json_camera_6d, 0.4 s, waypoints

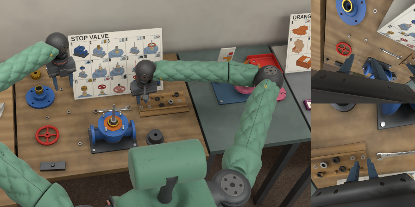R -61 -12 2034, -9 60 79, -95 18 -25, 23. L -381 -76 1870, -1 74 67, 91 -26 31, 52. Base. Camera 2437, 10 -61 -79
{"right": {"position": [-0.061, -0.012, 2.034], "rotation": [0.292, 0.776, -0.559, -0.952, 0.178, -0.250], "gripper": 0.023}, "left": {"position": [-0.381, -0.076, 1.870], "rotation": [-0.405, -0.619, 0.673, 0.914, -0.264, 0.307], "gripper": 0.052}, "base": [0.000, 0.000, 0.000]}

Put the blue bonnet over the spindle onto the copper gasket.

{"right": {"position": [-0.062, -0.012, 2.034], "rotation": [0.292, 0.776, -0.558, -0.952, 0.178, -0.250], "gripper": 0.023}, "left": {"position": [-0.515, -0.091, 1.973], "rotation": [-0.391, -0.751, 0.532, 0.915, -0.258, 0.308], "gripper": 0.052}, "base": [0.000, 0.000, 0.000]}
